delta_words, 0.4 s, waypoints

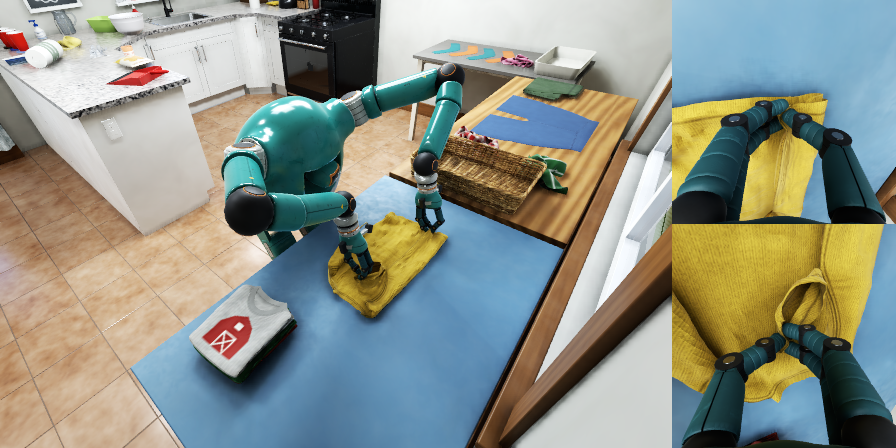R 52 766 642, 22 95 -20, 70 -30 -65, 0, tips 0 -6 144, 12 6 147, -12 6 146. L 300 767 831, 19 97 -18, 71 -26 -66, 0, tips 0 6 145, 12 -3 147, -12 -6 147. Base. Camera 1574, -2 66 75, 100 3 0

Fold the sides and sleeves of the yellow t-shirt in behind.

R left 6 down 1 away 4 tipaway 6 tipleft 6 open 29t500483501i500516500m500515500 L left 3 away 4 tipaway 6 tipleft 7 open 28t500517500i500482500m500484499
